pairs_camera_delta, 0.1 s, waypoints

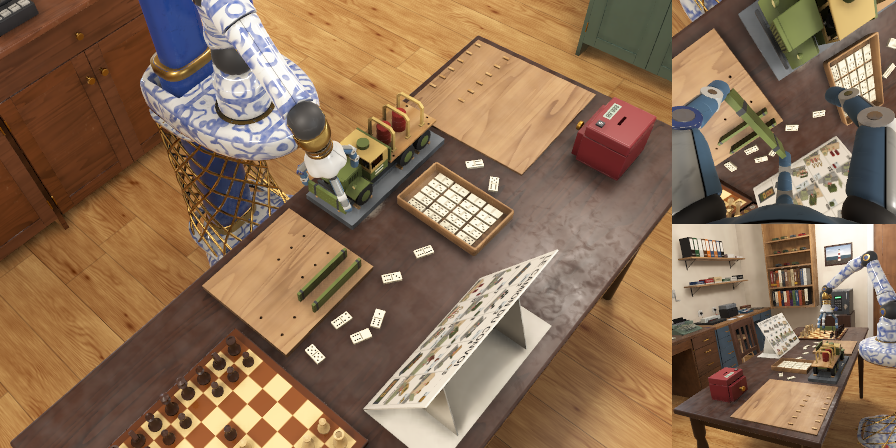R 2 -93 1543, 24 42 88, 95 7 -29, 119, tips 0 -73 146, 51 30 147, -59 36 146. Base. Camera 1398, -6 -59 -80

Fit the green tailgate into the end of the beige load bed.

position x=+69 y=-97 z=+54 rotation rx=-0.4 ry=-1.3 rz=+0.4 grip=-23 thumb thumb_x=+1 thumb_y=+13 thumb_z=+2 index index_x=-9 index_y=-5 index_z=+0 middle middle_x=+12 middle_y=-12 middle_z=+2 | base forward=+0 left=+0 turn_left=+0.0
